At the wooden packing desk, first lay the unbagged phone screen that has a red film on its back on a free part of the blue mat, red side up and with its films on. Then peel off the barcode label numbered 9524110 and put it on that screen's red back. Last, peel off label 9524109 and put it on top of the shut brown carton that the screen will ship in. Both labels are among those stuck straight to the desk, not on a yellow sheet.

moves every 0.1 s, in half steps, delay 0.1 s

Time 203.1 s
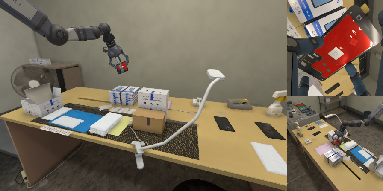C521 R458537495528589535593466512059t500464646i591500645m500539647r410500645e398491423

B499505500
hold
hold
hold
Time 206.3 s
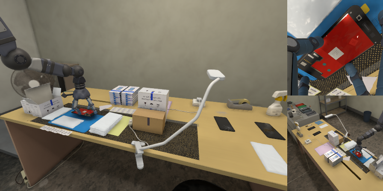C521 R404601448500600500535500594059t500464646i591500645m500539647r410500645e369516396

hold
R498504498
R498508498
R499510496
R501510496
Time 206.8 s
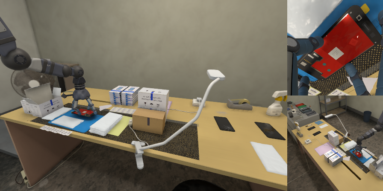C521 R403603448500600500535500594059t500464646i591500645m500539647r410500645e369516396

R499510496
R499510496
R499510496
R500510498
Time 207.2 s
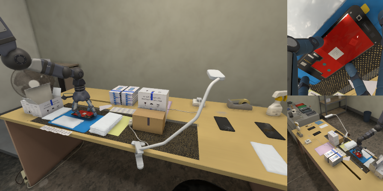C521 R403605447500600500535500594059t500464646i591500645m500539647r410500645e369516396

R502510500
R500508500
R500506500
R500506502
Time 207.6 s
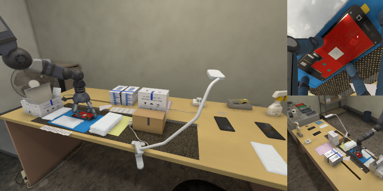C521 R403607446500600500535500594059t500464646i591500645m500539647r410500645e370515396

R500504502
R500504500
R500506498
R500506498
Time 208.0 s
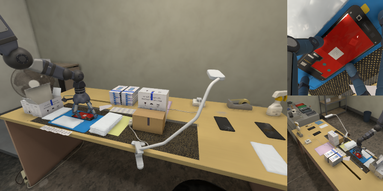C521 R403608447500600500535500594059t500464646i591500645m500539647r410500645e370515397

R500500498
hold
hold
hold
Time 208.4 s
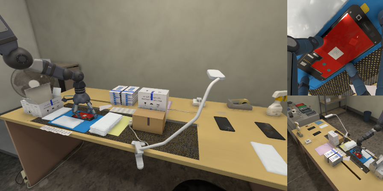C521 R403608447500600500535500594059t500463646i591500645m500538646r410500645e370515397

hold
hold
hold
Rt500512496i501500499m500482494r498500499
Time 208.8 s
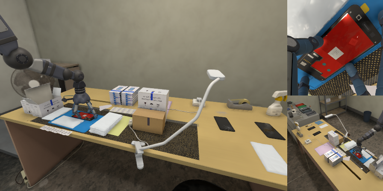C521 R403608447500600500535500594059t500463646i591500645m500538646r410500645e370515397

Rt500505498i511500494m500491497r489500494
Rt500496500i514500492m500502500r482500489
Rt500493500i517500489m500506500r482500488
Rt500492501i514500490m500507501r487500491
Rt500496501i511500492m500507501r491500493
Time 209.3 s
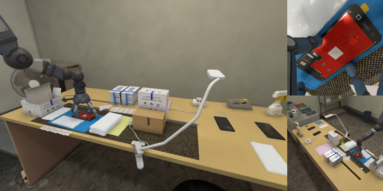C521 R403608447500600500535500594066t500458646i606500636m500541646r392500634e370515397

Rt500499500m500503500
Rm501500500
Rm500499500
hold
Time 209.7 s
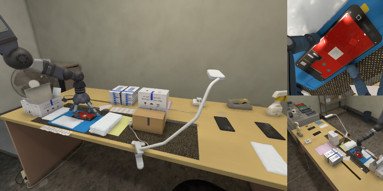C521 R403608446500600500535500594072t500456646i613500630m500545647r386500629e370515397

hold
R500494500
R500488498
R499482494502498498500i502500498
R499478485t500502500i501500499m500498500
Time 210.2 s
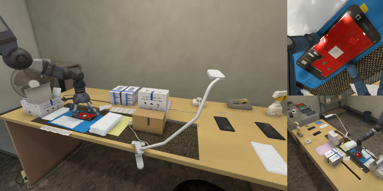C521 R403606446500600500535500594072t500456646i613500630m500544647r386500629e369516395

R498478465t500505500m500495500
R498480444t500508500m500491500
R497488423500498498500t500507500i502500498m500490500
R496496409501496496500t500504499i501500499m500494498r501500500
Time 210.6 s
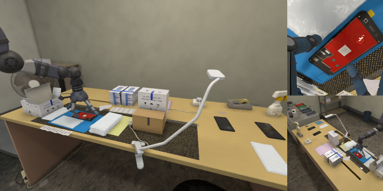C521 R403601437501600501534499594059t500463646i613500631m500538647r386500629e363519384

R496500403503498497500t500501500i502500498m500499500r500500499
R497500403503498497500t500503500m500498500r499500499
R497498413501498496500i502500498m500495499r498500498
R496498427501498496500t500508497i499500500m500487496r500500499
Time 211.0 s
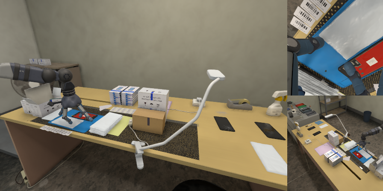C521 R402601416503600503532496595051t500466646i612500632m500534646r389500632e351519371

R497500448t500501500i503500497m500499500r497500497
R499500467t500503500i503500497m500498500r496500497
R501500486t500497502m500506503r493500494
R501500496t500498501r496500496
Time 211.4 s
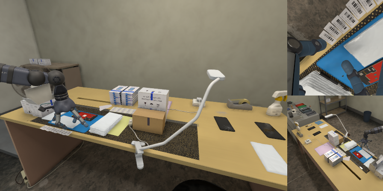C521 R402601406504600504531495595042t500470646i610500633m500528645r388500632e346518368

Rm500503501
hold
Rt500502500i505500495m500498500
R501502496504498499500t500505500m500494500
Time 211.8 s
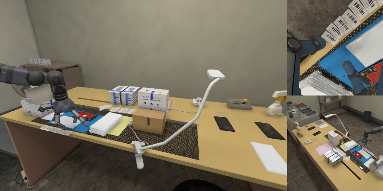C521 R402601406504600504531495595047t500468647i610500634m500532647r386500629e346518368

R500502492509498498500t500508500m500491500
R497504487515498495500t500510500m500489500
R496506483522498495500t500505500m500494500
R493508478528496494500t500505500m500495500
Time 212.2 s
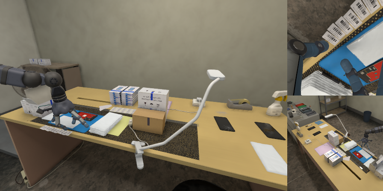C521 R402601404507599512529486595028t500478647i610500633m500522647r386500629e340518370

R493510478532496493500t500504498i504500496m500494497
R492510480532496493500t500501500i505500496m500499500
R494508480532496493500t500501500m500498499
R495508476532496493500t500508497i502500498m500488495r503500503
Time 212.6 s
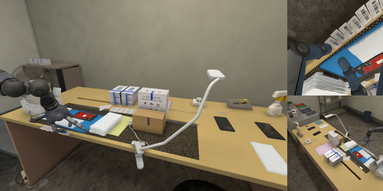C521 R400603400511593535525463590021t500481646i611500632m500518646r386500629e339517381

R496510474533496491500t500500501i503500497m500500501r499500500
R496512474532496493500t500502499i502500498m500496499r500500501
R495512476532496493500t500497502i504500496m500506503r499500499
R498514481528498494500t500498501
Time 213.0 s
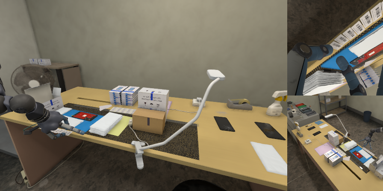C521 R399605396515580558519440578014t500484645i611500632m500514645r386500630e353519378

R498518491521498497500i503500498
R499520504513498499500
R502520511i503500497
R502516517502500500500
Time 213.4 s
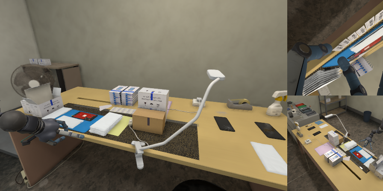C521 R400609395517571568516429569020t500482647i613500631m500518647r385500629e359519370

R502510517
R502506511
R500502508
R501500506
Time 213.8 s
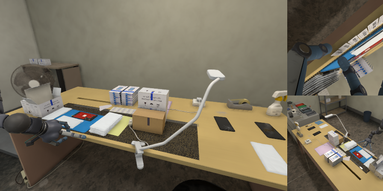C521 R400611398517571569516429569020t500482647i614500629m500518647r385500629e359519370

hold
hold
hold
Rt500504500m500496500
Rt500505500m500495500
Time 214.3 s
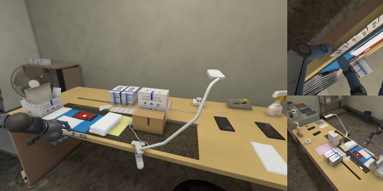C521 R400611398517571569516429569019t500483647i614500629m500517647r385500629e359519370

Rt500505500m500494500
Rt500505500m500494500
Rt500505500m500494500
Rt500505500m500494500
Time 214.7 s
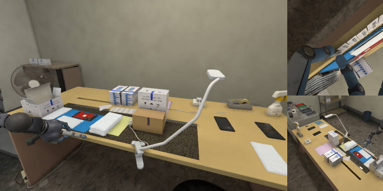C521 R400611398517571569516429569005t500489647i614500629m500510647r385500629e359519370

Rt500505500m500494500
Rm500497499
Rt500509494i498500502m500485490r502500502
Rt500521485i495500505m500468475r506500505
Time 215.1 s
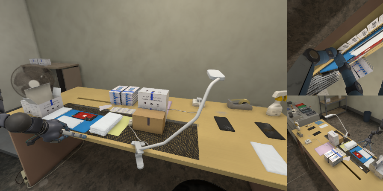C521 R400611398517571569516429569000t500494647i614500629m500507647r385500629e359519370

Rt500530474i494500505m500457458
Ri494500505r506500505
Rt500528476i494500505r506500505
R500498498t500528477i494500505r506500505
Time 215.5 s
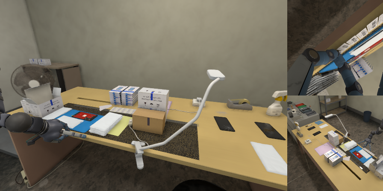C521 R400611398517571569516429569000t500496644i608500635m500505646r392500635e359519370

R500496500i493500505r507500505
R501492504500498500500
R501486506
R501482513498492500500i497500502r502500501
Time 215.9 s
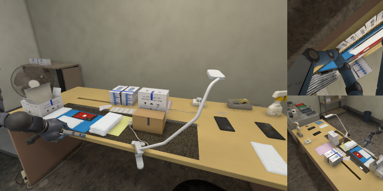C521 R400609399516571569515429569000t500496644i601500640m500505646r399500640e358519371

R499480522496486499500
R500480529496478499500r503500501
R498480536494472501500r504500502
R499480539492466500500r505500502
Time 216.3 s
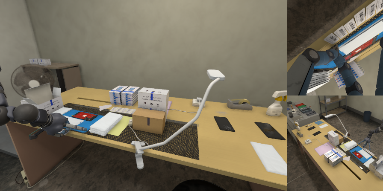C521 R400604405505574567504432574000t500496644i599500641m500505646r403500642e358519373

R496482544492464498500r505500503
R497482542494464499500t500527478r505500502
R497482542494464501500
R499482541492464498500
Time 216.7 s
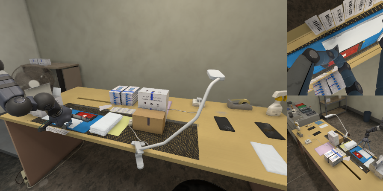C521 R398601414487578562483437576000t500496645i599500641m500505646r409500644e362519372

R494482544492464498500r502500501
R492484545494464499500
R494488546494464499500
R491494547495464497500
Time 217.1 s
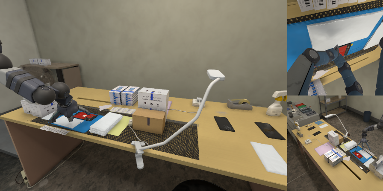C521 R397597424473582551461442572000t500496645i599500641m500505646r411500645e370518374

R489498549497464497500
R487500550497464497500
R488502551495464495500
R488502553495462495500
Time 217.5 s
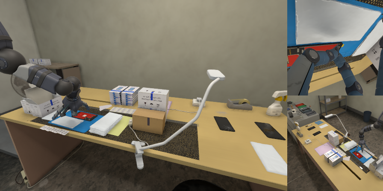C521 R394598435463584539441446560000t500496645i599500641m500505646r411500645e379516381

R488502551497462495500
R488500551497464495500
R487502550495466495500
R487506546495468495500
